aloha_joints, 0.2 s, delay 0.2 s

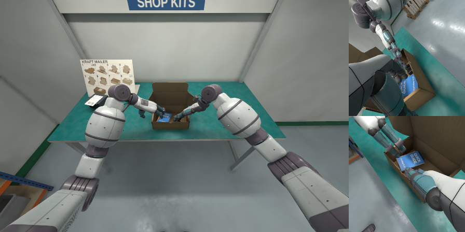R joints 58 33 -40 101 70 -94 24, 601 -79 885, -62 13 -78, 70 53 -47, 35, tips 72 128 92, 38 177 119, 6 189 126. L joints 46 22 -13 105 60 -91 -65, 688 141 904, 29 -3 -96, -1 100 -4, 95, tips 22 0 153, 30 -116 154, 6 -116 154. Torso joints 492. Base. Head 0 48. Camera 186 0 1457, 67 0 -74, 0 -100 0
[0.799, 0.381, -0.222, 1.833, 1.048, -1.596, -1.132, 0.80, 0.022, 0.000, 0.153, 0.030, -0.116, 0.154, 0.006, -0.116, 0.154, 1.020, 0.570, -0.691, 1.764, 1.229, -1.638, 0.426, 0.29, 0.072, 0.128, 0.092, 0.038, 0.177, 0.119, 0.006, 0.189, 0.126, 0.492, 0.000, 0.000, 0.000, 0.000, 0.836]

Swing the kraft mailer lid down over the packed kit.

[0.826, 0.372, -0.242, 1.832, 1.051, -1.608, -1.129, 0.80, 0.021, 0.000, 0.153, 0.030, -0.115, 0.154, 0.006, -0.115, 0.154, 1.030, 0.563, -0.701, 1.746, 1.236, -1.665, 0.440, 0.27, 0.072, 0.128, 0.092, 0.038, 0.177, 0.120, 0.001, 0.183, 0.132, 0.492, 0.000, 0.000, 0.000, 0.000, 0.834]
